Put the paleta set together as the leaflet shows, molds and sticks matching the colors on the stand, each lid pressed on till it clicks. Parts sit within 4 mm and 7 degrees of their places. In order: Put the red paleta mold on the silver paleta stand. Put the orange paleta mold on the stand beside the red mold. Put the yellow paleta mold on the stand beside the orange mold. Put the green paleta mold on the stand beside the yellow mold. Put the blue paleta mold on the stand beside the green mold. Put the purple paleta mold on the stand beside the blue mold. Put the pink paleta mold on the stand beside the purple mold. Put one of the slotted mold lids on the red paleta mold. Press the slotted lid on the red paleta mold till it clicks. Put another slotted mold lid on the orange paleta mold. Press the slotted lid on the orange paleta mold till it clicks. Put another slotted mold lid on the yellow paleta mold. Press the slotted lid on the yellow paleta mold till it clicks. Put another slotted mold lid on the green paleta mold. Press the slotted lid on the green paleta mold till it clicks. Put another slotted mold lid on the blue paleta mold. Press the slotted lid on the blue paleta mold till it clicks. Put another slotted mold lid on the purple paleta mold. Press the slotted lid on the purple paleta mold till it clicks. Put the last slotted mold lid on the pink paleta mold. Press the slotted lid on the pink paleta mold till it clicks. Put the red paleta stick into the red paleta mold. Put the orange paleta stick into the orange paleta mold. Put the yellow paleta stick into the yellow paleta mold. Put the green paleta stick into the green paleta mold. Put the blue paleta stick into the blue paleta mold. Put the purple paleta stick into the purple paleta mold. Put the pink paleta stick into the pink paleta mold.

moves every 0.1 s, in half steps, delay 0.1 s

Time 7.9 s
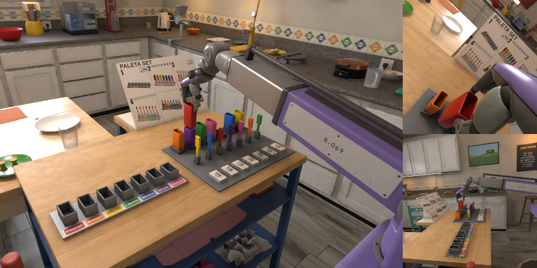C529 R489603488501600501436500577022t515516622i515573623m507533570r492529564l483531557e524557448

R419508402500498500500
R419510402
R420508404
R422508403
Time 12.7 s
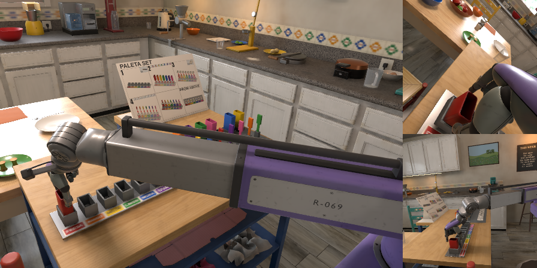C529 R414630399501600501436500577034t514509622i515584623m507534579r492529570l482531562e459580374

Rt501502500r500501503l500500506
Rm500501503r499501503l500500505
Rm499501503r499501503
Rr499501503l501501502
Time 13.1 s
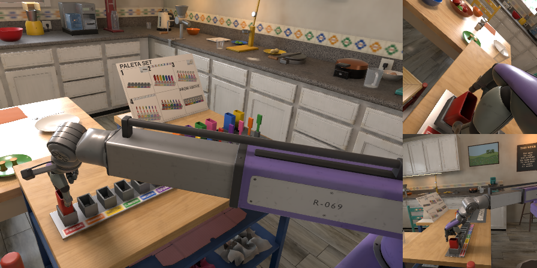C529 R414630399501600501436500577034t515511622i515584623m507536585r491531575l482531568e459580374

Rr500501503l501501502
Rr500500502
R503494501t500497500i500502500l500501501
R504472502l500501501
R508450509i500502500
R527446535
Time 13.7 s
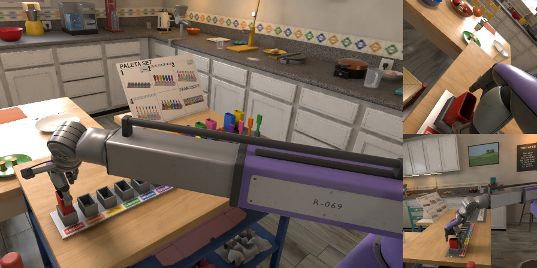C529 R414629399501600501436500577036t515509622i515585623m506536586r491531578l482532570e459579375

R549458564
R566474586
R570482593
R571488594
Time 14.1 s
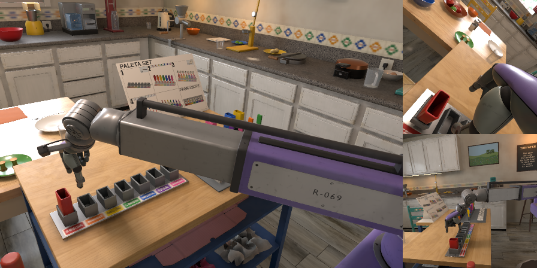C529 R423620412501600500436500577037t515509622i515586623m506536586r491531578l482532570e469571387

R572492596
R572494596
R572496596
R571496594
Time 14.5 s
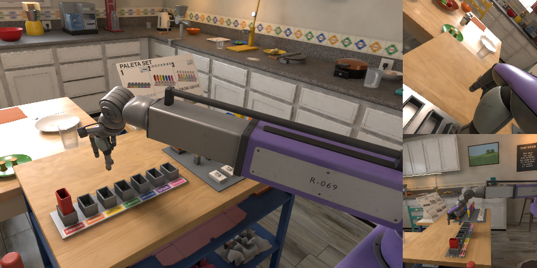C529 R437619430501600500436500577037t515509622i515586623m506536586r491531578l482532570e481571402

R571496594
R571496594
R572496596
R571496594498500501500
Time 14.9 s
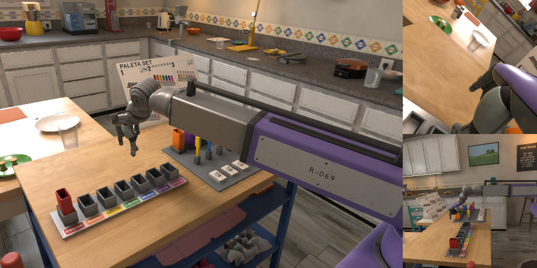C529 R450619449501600500436500576037t515509622i515586623m506536586r491531578l481532570e493571418

R571496594
R572496596
R572498596
R571498594
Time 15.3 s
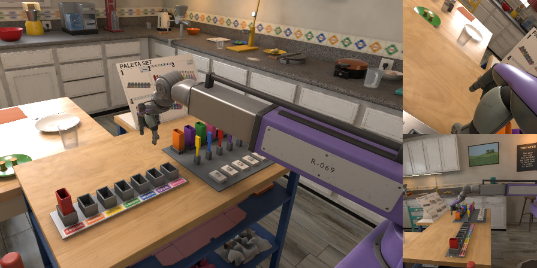C529 R463618467500600499435501576037t515509622i515586623m506536586r491531578l481532570e504570434

R572500596
R571504594
R568510589
R557518573
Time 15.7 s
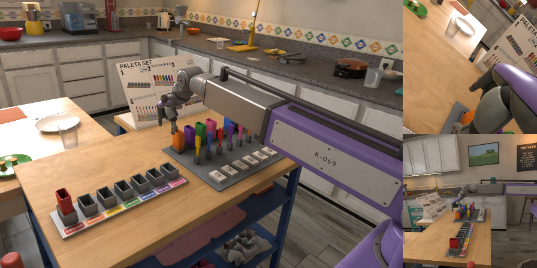C529 R476619485500600499435501576037t515509622i515586623m506536586r491531578l481532570e515571450

R541522552
R522516526
hold
hold
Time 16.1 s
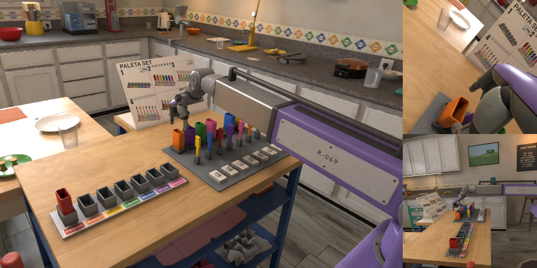C529 R483623494500600499435501576037t515509622i515586623m506536586r491531578l481532570e519574456

hold
R502514499
R500530500503500501500t500502500i500498500
R500538500t500505500i500494500
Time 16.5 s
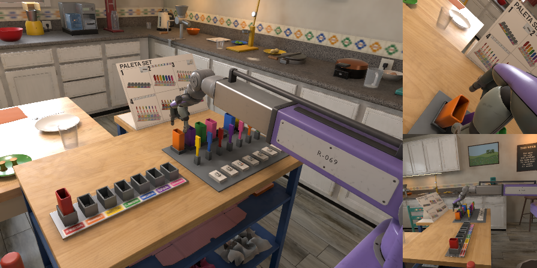C529 R483625494500600499436501577037t515509622i515586623m506536586r491531578l481532570e519575456

R500532500i500496500
R502520499i500494500
Ri500493500
Rt500501500
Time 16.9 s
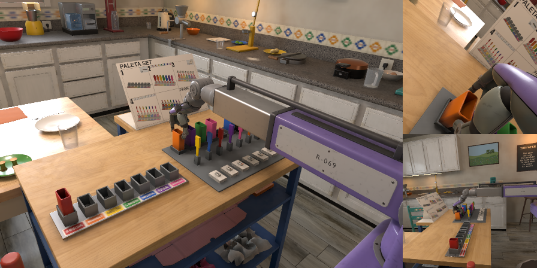C529 R482631495500600501436500576029t515513622i516579623m506536586r491531578l481532570e518581455

Rt500502500i500494500
Rt500504500i499496500
Rt500501500i499500500
Rt500506499i500496500m500499499r500500498l501500499
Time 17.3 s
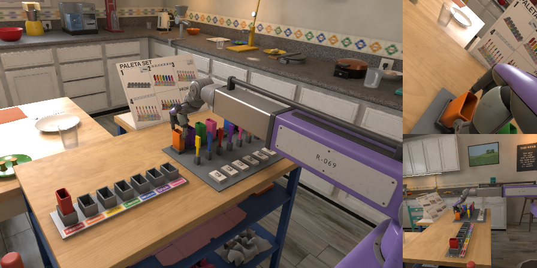C529 R482631495500600501436500577026t515514622i515575623m506536586r491531578l481532570e519581455

Rt500510498i501490499m501498496r500499496l502499496
Rt501511498i502488499
Rt501512498i502485498m500498496r500499496l502499496
Rt501514498i501486498m500498496r500499496l502499496
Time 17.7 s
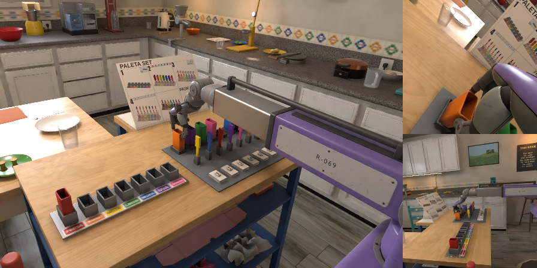C529 R482631495500600501436500577023t515516622i516574623m507535583r491531575l483531567e519581455

R502486499m500499496r500499496l501499496
R501464497m500499496r500499496l501499496
R490448480m500499496r500499496l501500497
R471450452m500499496r500499496l501500497
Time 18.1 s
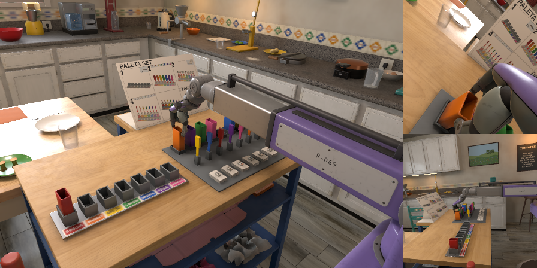C529 R482627494500600501436499577023t515515622i515573623m507533578r492529571l484530561e518579455

R454460425m500499496r500499496
R441470410m500499496r500499496l500501498
R437480403
R435484401m500500497r500500496l500501499
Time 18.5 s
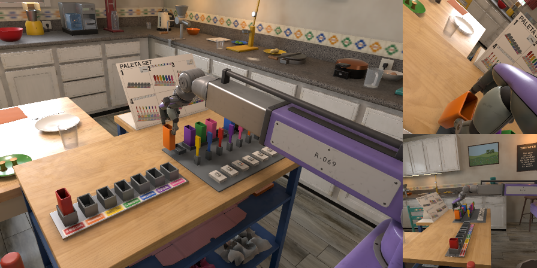C529 R473620480500600501436499577022t515515622i515573623m507532573r492528567l484530558e512572445

R439488403
R439490403501500502500
R438490402
R437490403
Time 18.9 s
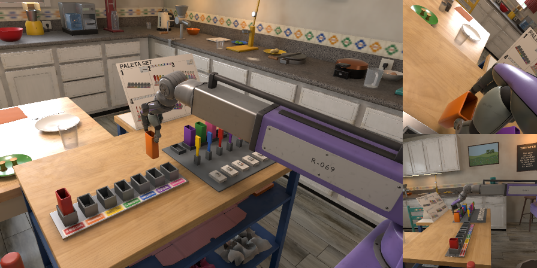C529 R460618461500600502436499577022t515515622i515573623m507532571r492528565l483531557e502571428

R438490405
R437492403
R439490403500500500500
R439490403
